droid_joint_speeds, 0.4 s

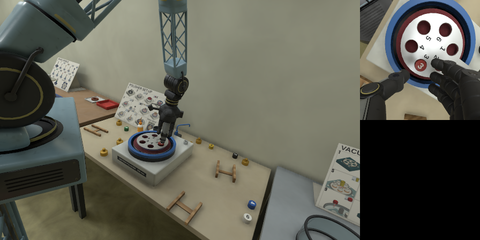R joints -14 38 8 123 7 21 -43, 545 224 186, -5 12 -99, 54 84 7, 41, tips 0 -34 176, 30 31 178, 0 31 178, -30 30 178. Torso joints 648. Base. Camera 162 -456 630, 52 75 -41, 85 -51 13

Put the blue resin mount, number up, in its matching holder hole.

[-0.01, -0.02, -0.01, 0.00, -0.01, 0.01, 0.01, 0.73, 0.000, 0.000, 0.000, 0.000, 0.000, 0.000, 0.000, 0.000, 0.000, 0.000, 0.000, 0.000, 0.000, 0.000, 0.000, 0.000]
